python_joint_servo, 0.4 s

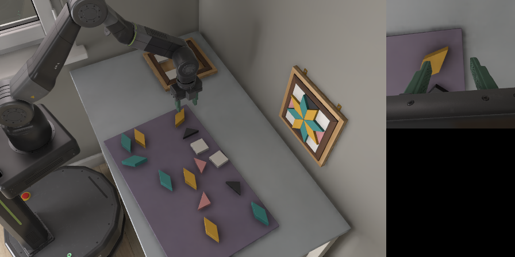R joints 23 52 73 1 55 -100, 565 -286 63, 0 1 -100, 97 -23 0, 60. Torso joints 433. Base. Camera -61 -997 1169, 41 44 -80, 73 -68 0
arm.servo_j([0.406, 0.913, 1.269, 0.011, 0.960, -1.747])
arm.gripper.move(0.060)
torso.move(0.433)
base.move(0.000, 0.000, 0.000)

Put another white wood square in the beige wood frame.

arm.servo_j([0.602, 0.945, 1.205, -0.001, 0.988, -1.944])
base.move(0.000, 0.000, -0.001)
